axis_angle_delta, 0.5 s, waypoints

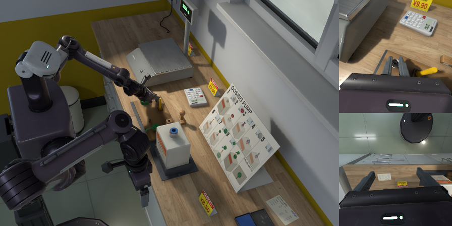R 265 -355 1288, 0 0 -100, 0 100 0, 110. L 629 364 960, 72 18 -67, 24 -97 0, 15. Base. Camera 71 -966 2248, 31 64 -70, 91 -41 3

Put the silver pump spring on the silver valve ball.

right position: 0.0 0.0 0.0
left position: -0.6 -3.2 8.6; rotation: -0.08 -0.35 -0.93 3.7; gripper: 0.0
base: 0.0 0.0 0.0
